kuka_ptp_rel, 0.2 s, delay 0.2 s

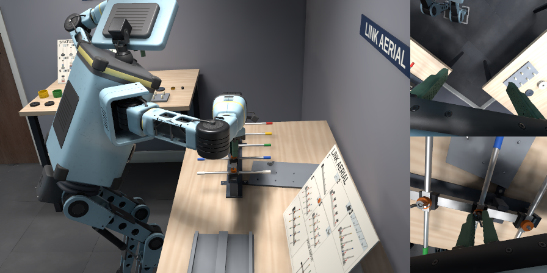R joints 118 69 -91 125 88 -88 -121, 414 -310 867, -1 1 -100, -5 -100 -1, 14. L joints 43 116 25 125 135 -103 44, 289 356 1136, 0 0 -100, 0 100 0, 110. Torso joints 363. Base. Camera -213 -1485 1628, 36 81 -46, 90 -43 -7

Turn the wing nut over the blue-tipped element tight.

R: PTP_REL {A1 1.37, A2 0.24, A3 -0.93, A4 0.17, A5 0.49, A6 0.36, A7 21.02}
R: GRIP(10.7)
L: PTP_REL {A1 0.20, A2 0.18, A3 0.22, A4 -0.26, A5 0.28, A6 -0.22, A7 -0.07}
SET_torso({t1 -2.2})
